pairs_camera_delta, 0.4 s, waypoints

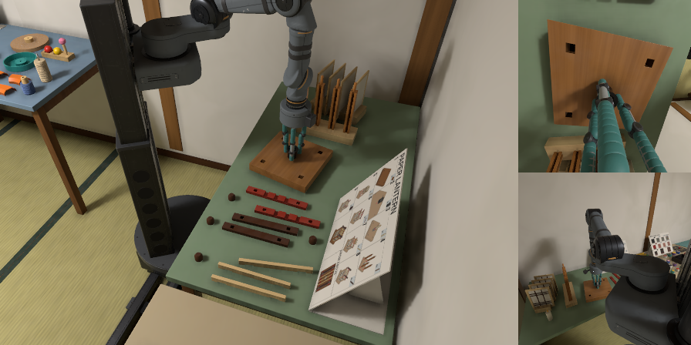R 117 -72 1447, 0 74 68, -93 24 -27, 38. Base. Camera 999, 0 -73 -69

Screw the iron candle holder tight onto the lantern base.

position x=+5 y=-4 z=+6 rotation rx=+0.5 ry=+39.3 rz=+37.1 grip=-4 | base forward=+0 left=+0 turn_left=+0.0
